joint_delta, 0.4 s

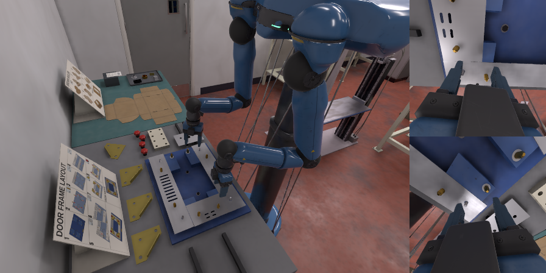R joints -17 -16 124 1 -106 -42, 320 -135 99, 2 3 -100, 87 -50 0, 60. L joints -12 -26 131 0 -103 12, 276 175 97, 4 0 -100, 0 -100 0, 60. Torso joints 804. Base. Camera 519 701 861, -23 -73 -64, -96 28 3

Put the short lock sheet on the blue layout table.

R499500500500500501500 L501500500500500499500 B500503397
